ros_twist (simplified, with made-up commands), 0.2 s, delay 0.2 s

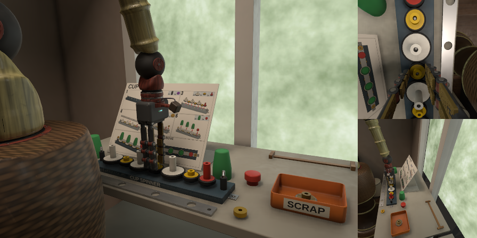R 356 -175 61, 0 0 -100, -98 22 0, 38. Camera -302 -488 338, 92 33 -21, 33 -94 -4

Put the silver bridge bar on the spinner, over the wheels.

twist: {linear: {x: -0.001, y: -0.003, z: 0.112}, angular: {x: 0.00, y: 0.00, z: 0.00}}
gripper: {position: 0.038}
